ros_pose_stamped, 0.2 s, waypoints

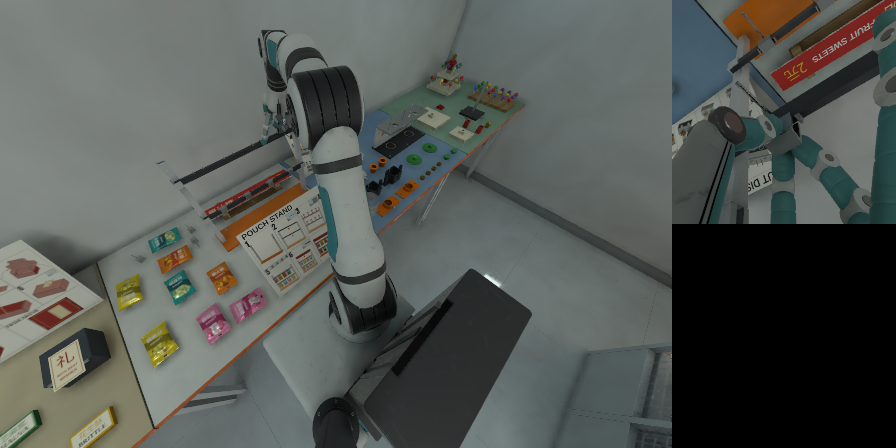R 684 -230 404, 24 0 -97, 97 3 24, 12, tips 0 -16 147, 92 -30 144, 8 11 147, -8 10 147, -89 -29 145. Base. Camera -5 137 864, 42 -39 -82, -68 -73 0
pose: {position: {x: 0.6842, y: -0.2296, z: 0.4036}, orientation: {x: 0.692, y: 0.711, z: 0.085, w: 0.088}}
gripper: {position: 0.0123}
thumb: {thumb_x: 0.0000, thumb_y: -0.0155, thumb_z: 0.1467}
index: {index_x: 0.0919, index_y: -0.0302, index_z: 0.1444}
middle: {middle_x: 0.0082, middle_y: 0.0107, middle_z: 0.1466}
ring: {ring_x: -0.0083, ring_y: 0.0104, ring_z: 0.1465}
little: {little_x: -0.0888, little_y: -0.0292, little_z: 0.1447}
base: {forward: 0.0000, left: 0.0000, turn_left: 0.000}

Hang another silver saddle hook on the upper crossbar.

pose: {position: {x: 0.6881, y: -0.2294, z: 0.4037}, orientation: {x: 0.692, y: 0.711, z: 0.086, w: 0.088}}
gripper: {position: 0.0005}
thumb: {thumb_x: 0.0000, thumb_y: -0.0054, thumb_z: 0.1416}
index: {index_x: 0.0926, index_y: -0.0296, index_z: 0.1439}
middle: {middle_x: 0.0100, middle_y: 0.0045, middle_z: 0.1446}
ring: {ring_x: -0.0093, ring_y: 0.0054, ring_z: 0.1445}
little: {little_x: -0.0888, little_y: -0.0293, little_z: 0.1446}
base: {forward: 0.0001, left: 0.0001, turn_left: 0.000}
